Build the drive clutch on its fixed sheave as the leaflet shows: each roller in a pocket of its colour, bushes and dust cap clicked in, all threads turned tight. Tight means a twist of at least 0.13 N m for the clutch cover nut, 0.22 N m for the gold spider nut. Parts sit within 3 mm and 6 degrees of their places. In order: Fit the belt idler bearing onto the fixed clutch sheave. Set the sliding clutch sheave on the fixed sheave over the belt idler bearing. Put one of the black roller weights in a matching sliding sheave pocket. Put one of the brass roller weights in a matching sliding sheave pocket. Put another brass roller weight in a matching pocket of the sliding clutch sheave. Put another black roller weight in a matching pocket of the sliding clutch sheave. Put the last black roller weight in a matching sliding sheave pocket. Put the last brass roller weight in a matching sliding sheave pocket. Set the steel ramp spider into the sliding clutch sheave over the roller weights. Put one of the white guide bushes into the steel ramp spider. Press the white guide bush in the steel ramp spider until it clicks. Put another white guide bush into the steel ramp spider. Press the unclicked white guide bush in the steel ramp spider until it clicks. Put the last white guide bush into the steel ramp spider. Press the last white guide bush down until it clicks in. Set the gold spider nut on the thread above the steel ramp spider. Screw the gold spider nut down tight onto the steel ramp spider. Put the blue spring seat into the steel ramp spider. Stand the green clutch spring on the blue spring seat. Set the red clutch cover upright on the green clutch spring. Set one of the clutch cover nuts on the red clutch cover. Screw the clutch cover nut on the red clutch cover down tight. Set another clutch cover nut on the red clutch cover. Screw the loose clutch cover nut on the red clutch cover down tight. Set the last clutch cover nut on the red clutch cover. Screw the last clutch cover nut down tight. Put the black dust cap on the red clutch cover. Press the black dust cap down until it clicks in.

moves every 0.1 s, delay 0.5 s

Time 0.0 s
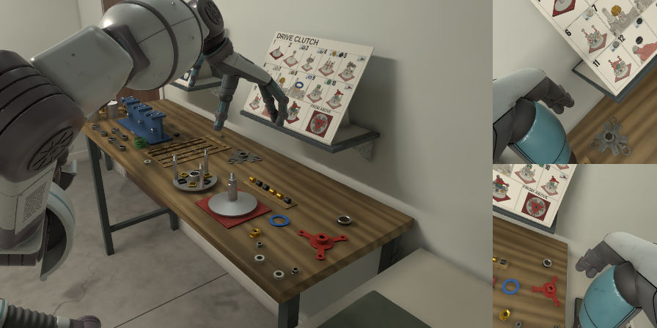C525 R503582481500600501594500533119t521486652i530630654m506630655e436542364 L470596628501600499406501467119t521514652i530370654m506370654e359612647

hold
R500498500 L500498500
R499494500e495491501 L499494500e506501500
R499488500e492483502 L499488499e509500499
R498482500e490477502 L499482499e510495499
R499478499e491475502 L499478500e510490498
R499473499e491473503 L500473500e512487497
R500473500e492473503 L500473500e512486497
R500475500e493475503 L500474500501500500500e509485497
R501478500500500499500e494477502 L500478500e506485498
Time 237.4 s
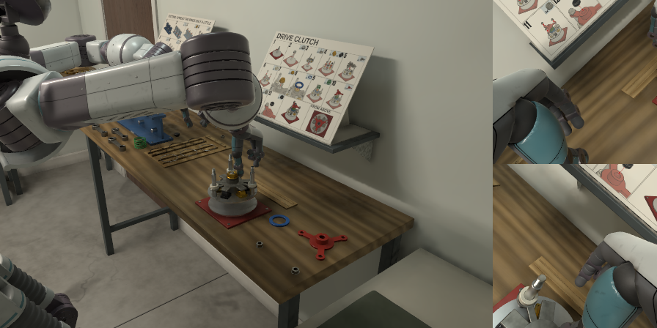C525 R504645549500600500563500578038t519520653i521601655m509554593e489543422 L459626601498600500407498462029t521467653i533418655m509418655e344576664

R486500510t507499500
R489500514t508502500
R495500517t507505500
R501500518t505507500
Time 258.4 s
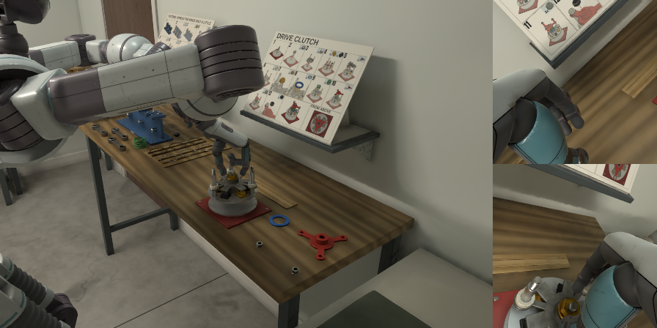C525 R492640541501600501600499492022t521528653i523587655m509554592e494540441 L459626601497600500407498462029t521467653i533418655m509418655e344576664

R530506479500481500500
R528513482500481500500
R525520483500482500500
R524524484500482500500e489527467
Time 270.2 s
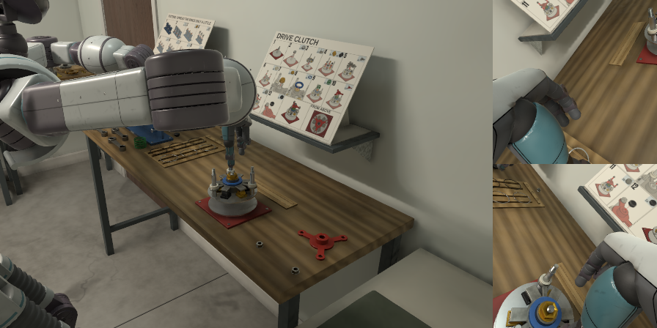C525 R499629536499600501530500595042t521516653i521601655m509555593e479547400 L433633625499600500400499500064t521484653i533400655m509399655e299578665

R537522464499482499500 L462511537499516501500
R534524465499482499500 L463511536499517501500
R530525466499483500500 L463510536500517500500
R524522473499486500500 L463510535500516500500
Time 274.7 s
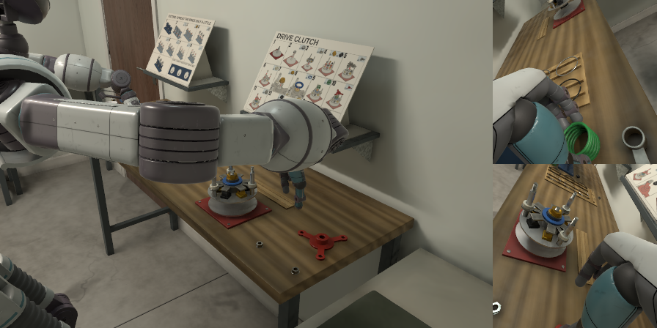C525 R534643501500600500470500595042t521516653i521601654m509555593e478561393 L390667667501600500421501561044t522475653i534410654m509411654e268582656

L508476490500498500500
L520477474500494501500
L530482461500492501500
L535484456500491500500
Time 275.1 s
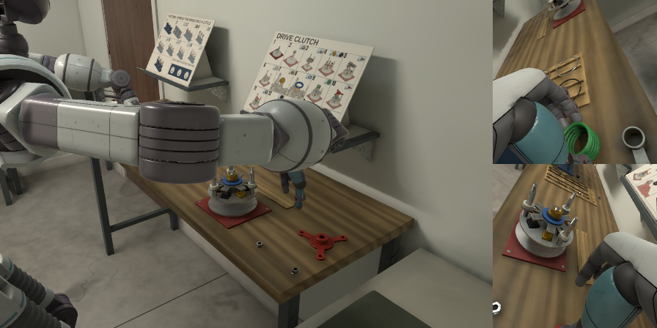C525 R534643501500600500470500595042t521516653i521601654m509555593e478561393 L390667667501600500421501561044t521476653i534411654m509411654e268581656

L535485456500491499500
L534485456500491499500e521497508
L534485455500491499500e524497509
L534485456500490499500
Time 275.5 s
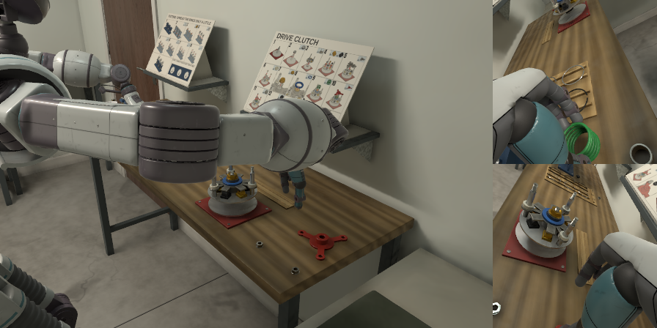C525 R534643501500600500470500595042t521516653i521601654m509555593e478561393 L396658658500600500417500556044t521476653i534411654m509411654e269581657

L534486455499490499500
L535485456499490499500
L535485456500491500500
L535485456500491500500e545499509
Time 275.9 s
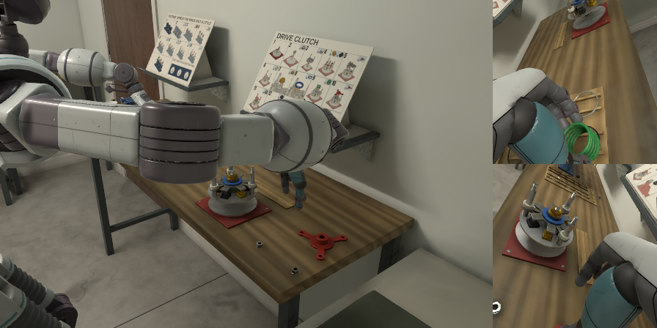C525 R534643501500600500470500595042t521516653i521601654m509555593e478561393 L411652640500600500411500545044t521476653i534411654m509411654e278580660

L534485455500491499500e548498507
L534485455500490499500e550499506
L534486455500490499500e557501503
L535485456500491499500e559501501
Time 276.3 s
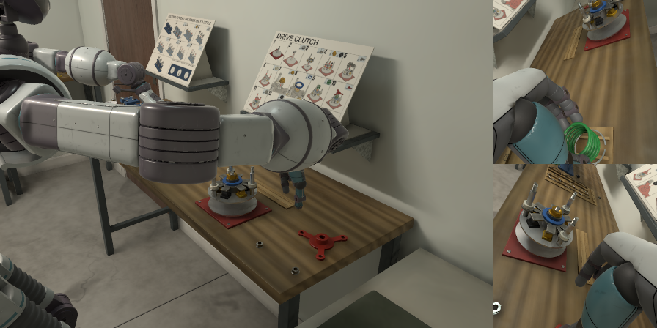C525 R534643501500600500470500595042t521516653i521601654m509555593e478561393 L423647624500600499406500534044t521476653i534411654m509411654e292582664

L535484455500491499500e561500498
L534485455500491499500e563499494
L534485456500491500500e566498490
L534486456500491500500e567497486
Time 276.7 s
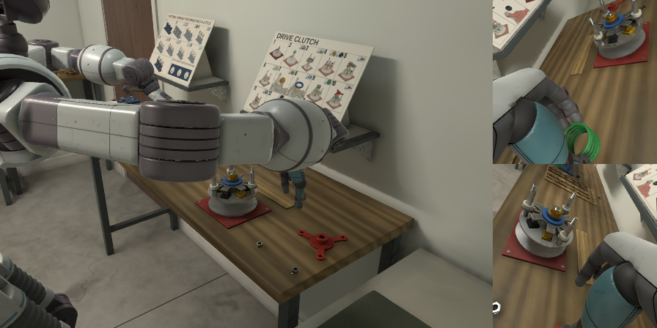C525 R534643501500600500470500595042t521516653i521601654m509555593e478561393 L437641606500600500402500521044t521476653i534411654m509411654e313581666

L535485455500490499500e567496482
L535484455501490499500e566493478
Re500503499 L535485456501491499500e565492474
L534485456500491500500e563492471
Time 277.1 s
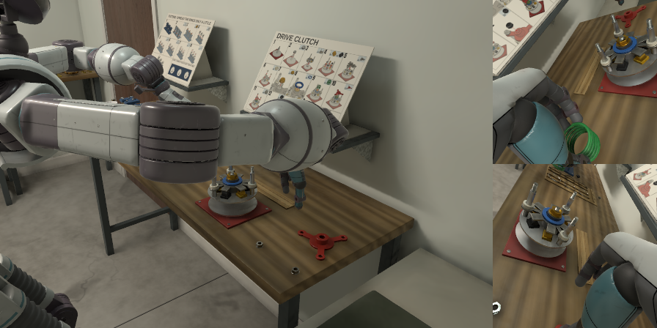C525 R534643501500600500470500595042t521516653i521601654m509555593e478561393 L451635588501600499400501508044t521476653i534411654m509411654e339581664

L534488455500490500500e561493467
L536491455500489499500e560494462
L536501458501488499500e556498460
L535515463501487499500e551507459
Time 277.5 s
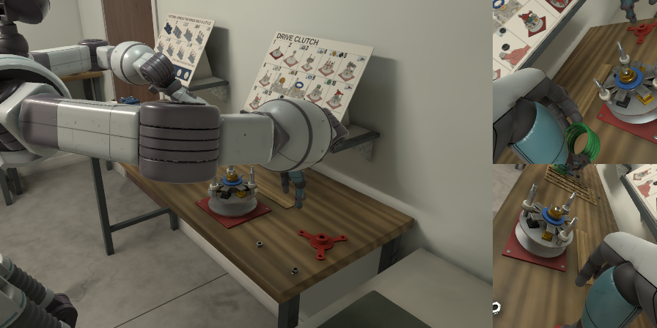C525 R534643501500600500470500595042t521516653i521601654m509555593e478561393 L465629570500600500400500494044t521476653i534411654m509411654e367578656

L530521471501487499500e540511464
L522522480500489499500e528512472
L513516490500493499500
hold
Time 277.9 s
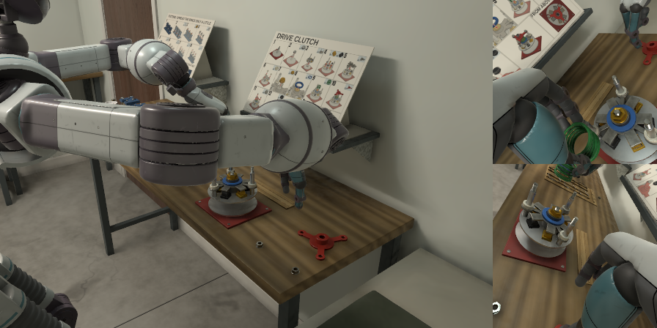C525 R534643501500600500470500595042t521516653i521601654m509555593e478561393 L482625549500600499403500478044t521476653i534411654m509411654e391576641

hold
hold
L500500500
hold
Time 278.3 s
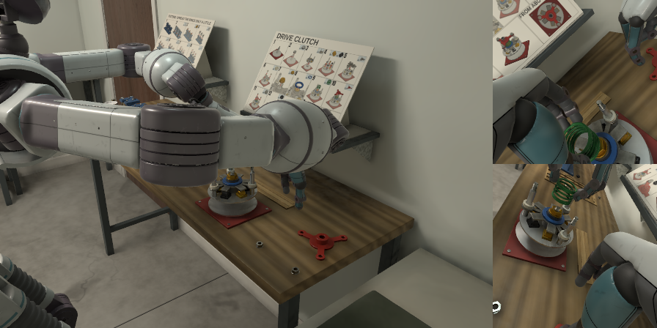C525 R534643501500600500470500595042t521516653i521601654m509555593e478561393 L491632540500600500407500464044t521476653i534411654m509411654e404580629

hold
hold
L499507500
L499515500
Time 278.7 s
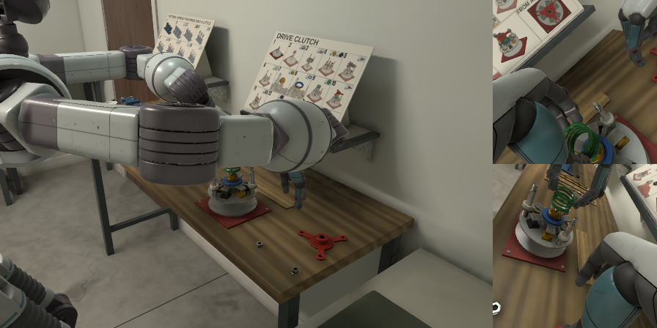C525 R534643501500600500470500595042t521516653i521601654m509555593e478561393 L492633540501600500407501463044t521476653i534411654m509411654e404581629

L499519500t501488498i500505500
L500516500
L500513500
L500510499e500503499
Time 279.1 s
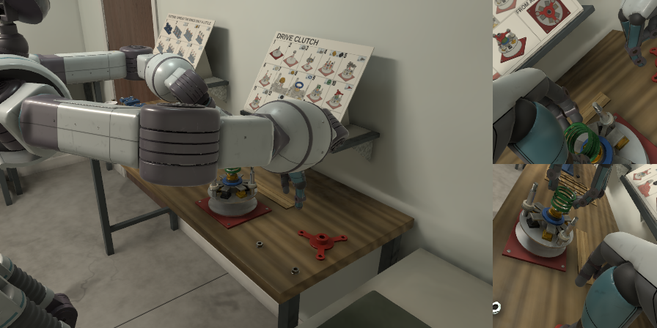C525 R534643501500600500470500595042t521516653i521601654m509555593e478561393 L492634540501600500407501463044t521476653i534411654m509411654e404581629

L500505500
hold
hold
hold
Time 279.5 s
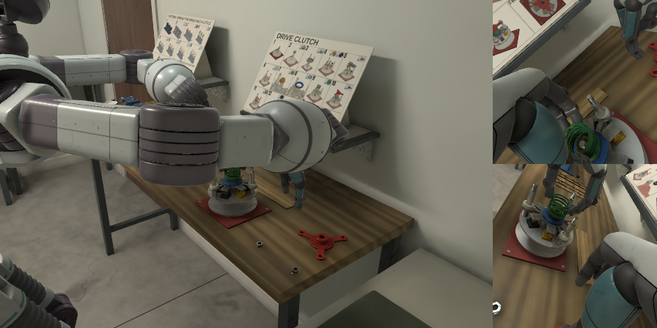C525 R534643501500600500470500595042t521516653i521601654m509555593e478561393 L492641540501600500407501463044t521475653i534411655m509411655e404586629

hold
Rt500497501i501504501m500500505
Rt500488502i505513502m498506527
Rt500478501i508522501m498534553
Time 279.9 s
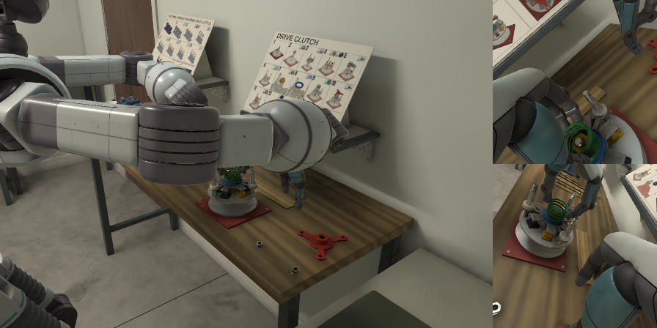C525 R534643501500600500470500595042t521516653i521601654m509555593e478561393 L492642540501600500407501463044t521475653i534411655m509411655e404585629

Rt500476498i508519499m500565553
Rt500482497i504512498m504562533
Ri505507498m501544509
Rm501520500
hold
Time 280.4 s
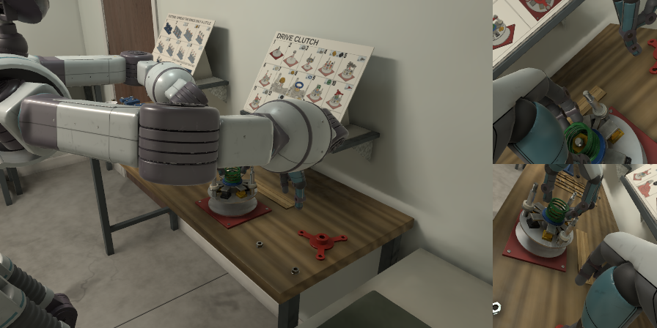C525 R534643501500600500470500595055t521508655i524610656m506556610e478561393 L492642540501600500407501463044t521475653i534411655m509411655e404585629

hold
hold
hold
hold
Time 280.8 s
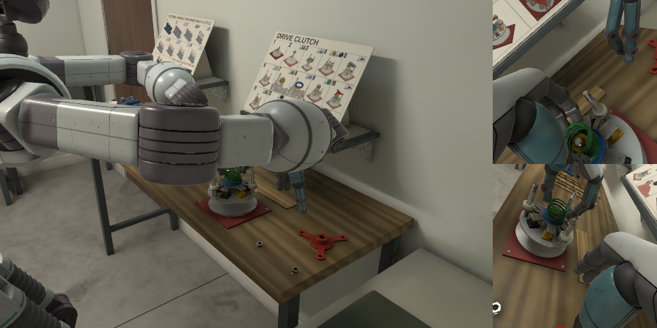C525 R534643501500600500470500595119t521486652i533627655m509627655e478561393 L492642540501600500407501463044t521475653i534411655m509411655e404585629

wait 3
Lt502489498i499506498
R506503499t500509501i500496500m500496500 Lt501494499i499503499m500503499
R517508496t500513501i500493500m500492500 L500500500t499500500i500500501m500501500
R530514493500499500500t500514501i500491500m500489500 L500493500t500501500i500499500m500499500
R541519490t500512501i500493499m500489501 L500481500i500499500m500499500
R546522489t500511500i500493499m500489500 L498471506t500501500m500499500
R546523488500500500500t500511500i500491500m500489500 L492467516500500501500i500499500m500499500e489480514
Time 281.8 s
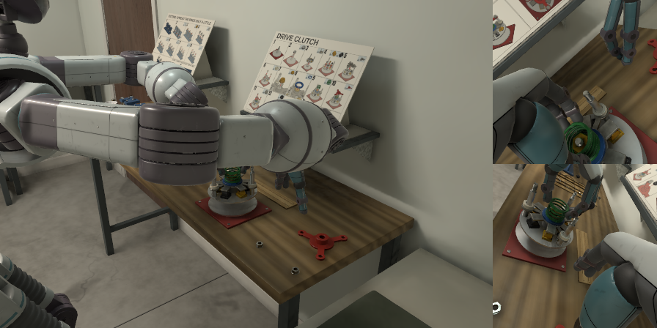C525 R534643501500600500470500595119t521486652i534628654m509630654e478561393 L492642540501600500407501463044t521475653i534411655m509411655e404585629

R540520490500500500500t500511500i500490500m500489500 L484474530t500504500i500494500m500495500e477482524
R531515493t500511500i500489500m500489500 L478482543t500507500i500491500m500491500e465489533
R519508497t500511500i500489500m500489500 L474491550e457495537
Rt500509500i500489500m500489500 L472495552i499496500e453498536
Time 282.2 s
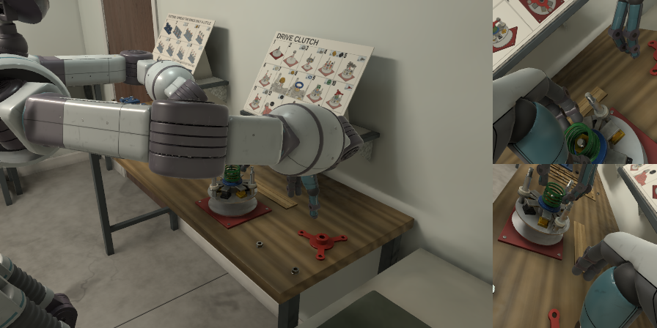C525 R547649498500600500469500595094t521503653i533617655m509617655e484562402 L492637540501600500407501463047t521477653i534409655m509409655e403582630

Rt500507500i500489500m500489500 L472495550e451498534
R500499499t500501500i500495500m500495500 L473496549e450498531
R500501498500500500500t500501500i500495500m500496500 L473499550e448499529
Rt500499500i500499500m500499500 L474499551500500501500e447499526
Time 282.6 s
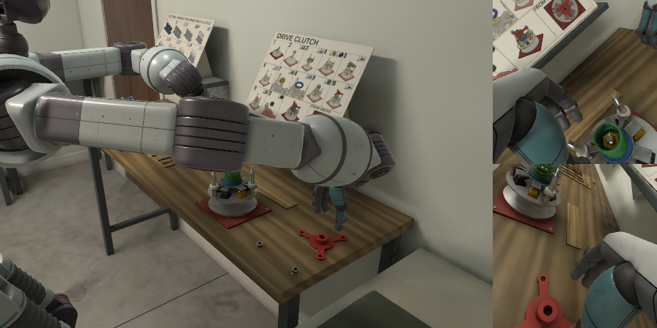C525 R562657495499600501469499595067t521516653i533604655m509603655e489565412 L485628553501600500407501463058t521482653i534402655m509403655e391577641

R500499501t500506499i500496499m500496499 L474499551e447499522
Rt500501500i500499500m500499500 L475500549e448500519
Rt500504500i500497500m500498500 L478499542e454499515
Rt500499500i500501500m500501500 L483499533e464499510
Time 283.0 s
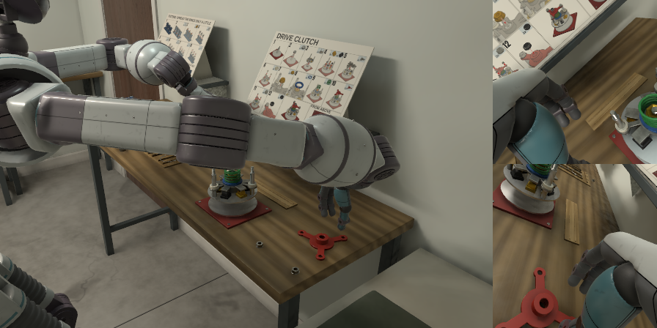C525 R563657494500600501469499595050t521523653i533593655m509592654e489565412 L473627574501600500407501463063t521484653i533400655m509400655e370577654

Rm500501500 L490499520500500501500
L496499508
hold
hold
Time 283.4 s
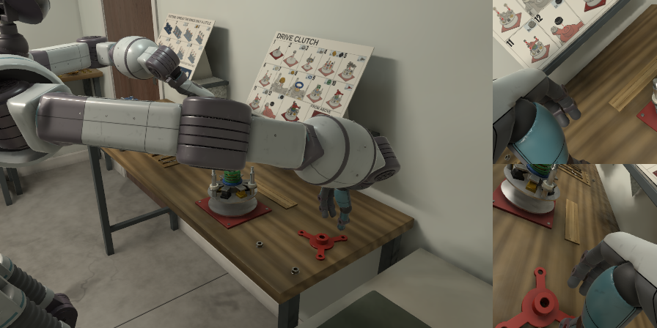C525 R563657495500600501469499595044t521526653i533590654m509590654e489565412 L463626594500600500407500463063t521484653i533400655m509400655e349577663

L500500500
R495504500
R488512500
R483521499500501500500
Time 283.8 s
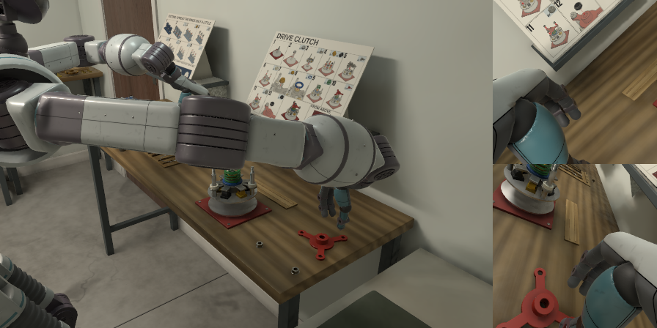C525 R563657495500600501469499595046t521525653i533591654m509591654e489565412 L459626602500600500407499463063t521484653i533400655m509400655e343576664

R482526499
R486527499
R493523499
R498515500
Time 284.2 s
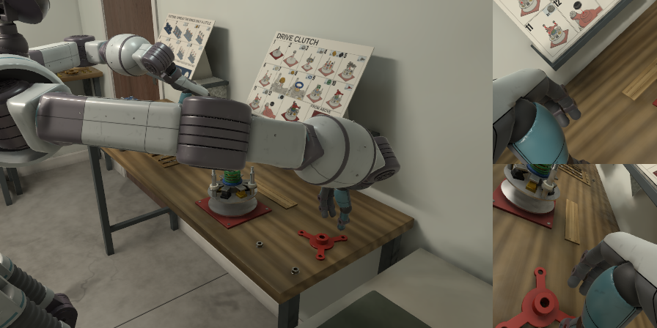C525 R561659495500600501469499595046t521525653i533591654m509591654e488566410 L459626602499600500407499463063t521484653i533400655m509400655e343576664

hold
R500502500
hold
hold
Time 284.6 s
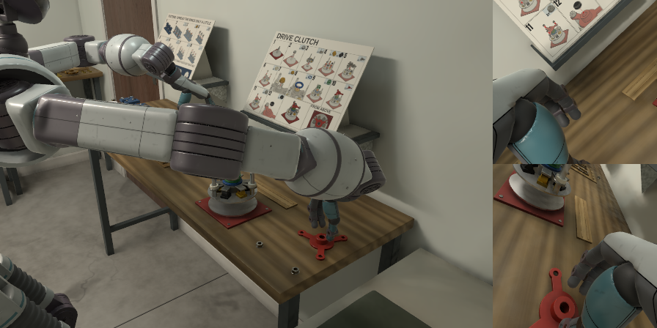C525 R555669494500600501470499595046t521525653i533591654m509591654e488568408 L459626601499600500407499463063t521484653i533400655m509400655e343576664

Rt500503500i500498500m500497500
Rt500504500i500496500m500495500
hold
Rt500499500i500496500m500495500
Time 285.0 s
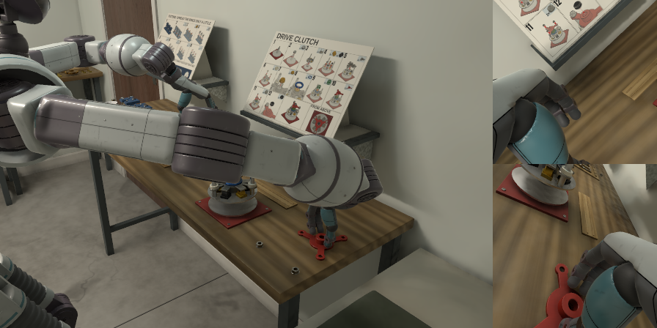C525 R555671494500600501470499595046t521525653i533591654m509591654e488569409 L459626602499600500407499463063t521484653i533400655m509400655e343576664

Ri500496500m500495500
hold
Ri500496500m500495500
Ri500496500m500495500
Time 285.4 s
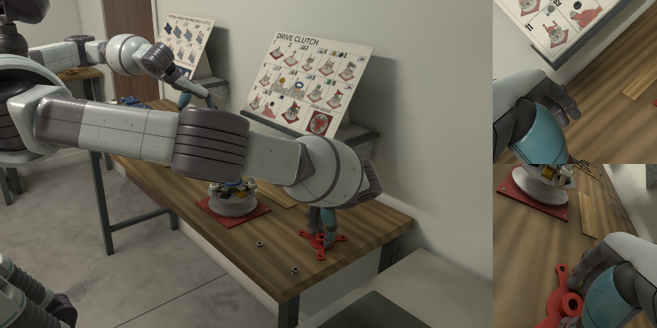C525 R555671494500600501470499595039t521528653i533588654m509587654e488569409 L459626602499600500407499463063t521484653i533400655m509400655e343576664

hold
Ri500496500m500499500
Ri500496500m500501500
hold
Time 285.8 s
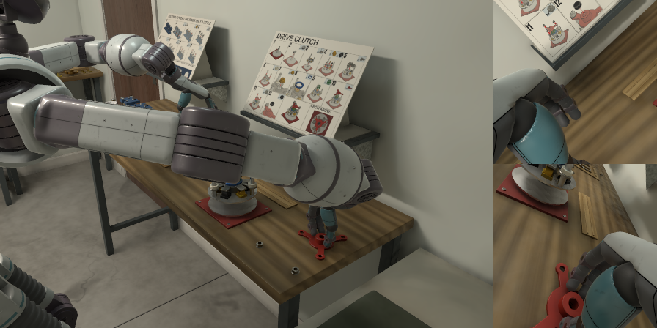C525 R555671494500600501470499595036t521526653i533584654m509581654e488569409 L459626602499600500407499463063t521484653i533400655m509400655e343576664

Rt500502500i500501500m500499500
Rt501512499i500497499m500494499
Rt501518497i499494498m499492497
Rt501513498i499494499m499494498
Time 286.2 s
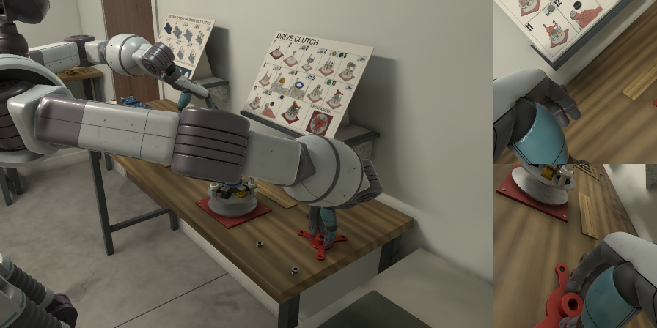C525 R555671494500600501470499595033t521526653i533580654m509578654e488569409 L459626602499600500407499463063t521484653i533400655m509400655e343576664

Rt501514497i499493498m499493497
Rt501516496i499491497m500493497
Rt501518496i499490497m500492497
Rt501521495i498488497m500490496
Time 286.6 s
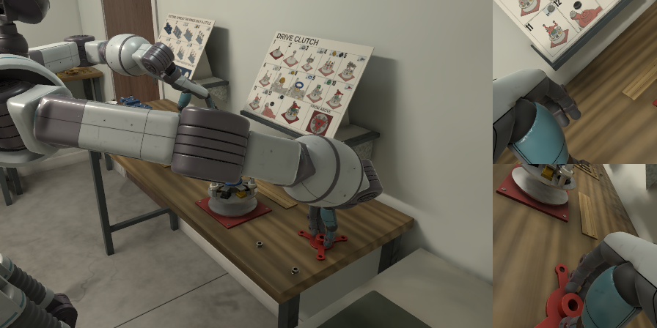C525 R555671494500600501470499595029t522529653i534579654m509577654e488569409 L459626602499600500407499463063t521484653i533400655m509400655e343576664

Rm500489496
R500494500t502522494i498487496
R500484501t502523494
R494472505500503500500t502525494i498487496m499489496
R484464513500509500500t502525493i498486496m499490496
R475460519500514500500t504528492i497484495m499491496
R471458522501516500500t505527492i497482494
R469459523501517500500t506528492i496478493m500494498
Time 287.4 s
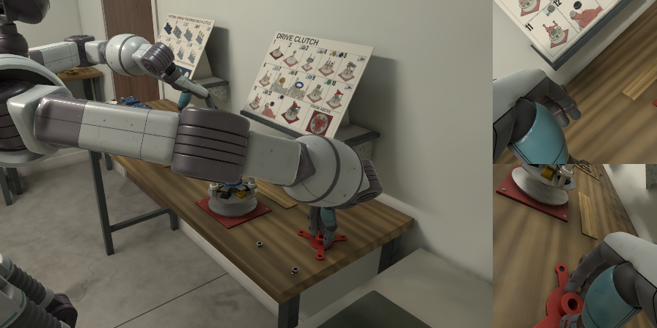C525 R556668494500600501470499595026t521530653i534578655m509575654e487568408 L459626602499600500407499463063t521484653i533400655m509400655e343576664

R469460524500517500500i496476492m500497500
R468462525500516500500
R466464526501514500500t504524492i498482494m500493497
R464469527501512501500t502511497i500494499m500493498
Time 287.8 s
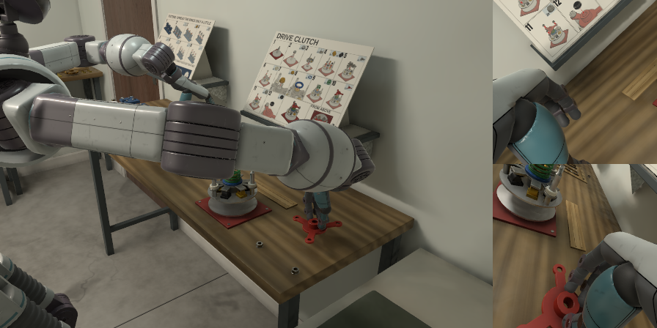C525 R547653501500600501486499599019t519534652i534581655m508567651e482562399 L459626602499600500407499463063t521484653i533400655m509400655e343576664

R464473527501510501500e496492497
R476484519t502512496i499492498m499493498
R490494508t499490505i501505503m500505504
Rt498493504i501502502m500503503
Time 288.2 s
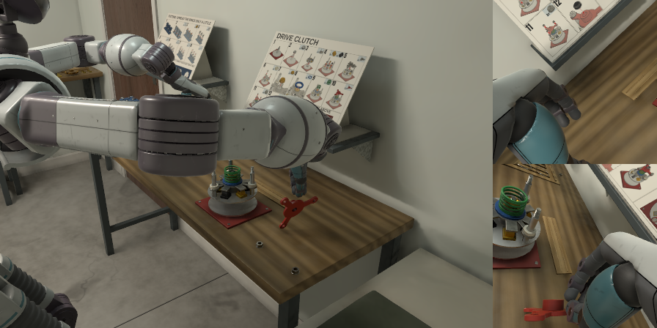C525 R536639509501600500506499600000t522552648i531564651m508564651e476556392 L459626602499600500407499463063t521484653i533400655m509400655e343576664

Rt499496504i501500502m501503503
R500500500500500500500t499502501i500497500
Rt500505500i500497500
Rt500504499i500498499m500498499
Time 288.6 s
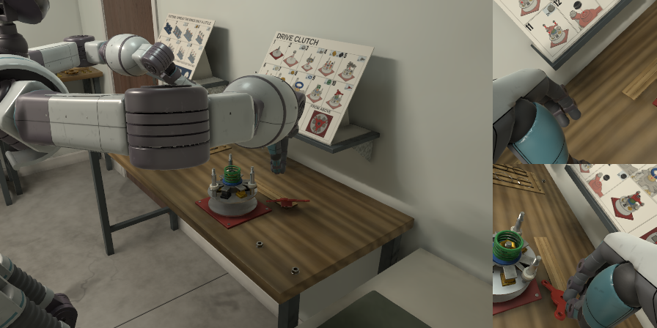C525 R524630518501600501518499598000t523552649i533565652m508561651e475554391 L459626602499600500407499463063t521484653i533400655m509400655e343577664

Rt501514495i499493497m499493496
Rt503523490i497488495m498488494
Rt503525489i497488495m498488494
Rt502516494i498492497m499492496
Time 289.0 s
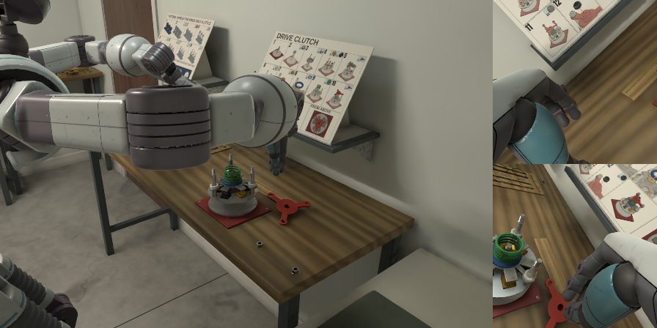C525 R524630518500600501518499598000t521547653i534565655m509565655e475554391 L459626601499600500407499463063t521484653i533400655m509400655e343576664

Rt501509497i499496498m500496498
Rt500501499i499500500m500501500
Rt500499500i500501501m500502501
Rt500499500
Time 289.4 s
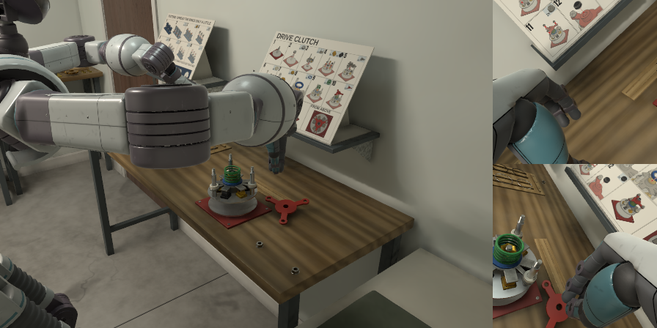C525 R524630518500600501517499598000t521553652i533562654m508562653e475554391 L459626602499600500407499463063t521484653i533400655m509400655e343577664

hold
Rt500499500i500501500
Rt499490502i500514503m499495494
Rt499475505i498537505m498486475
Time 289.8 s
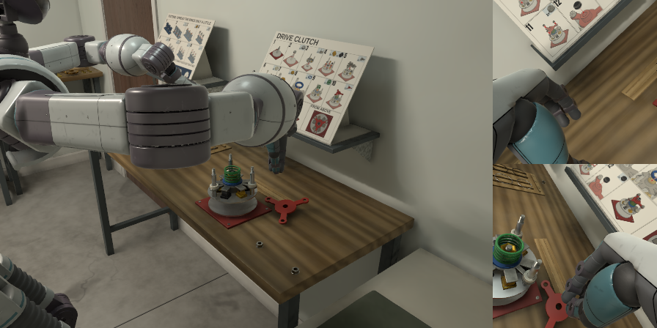C525 R524630518500600501517499598000t521551652i534563654m508563654e475554391 L459626602499600500407499463063t521484653i533400655m509400655e343577664

Rt497457503i491555500m498486455
Rt501454500i489548496m500496451
Rt502465497
Rt502476495i494516495m502504487
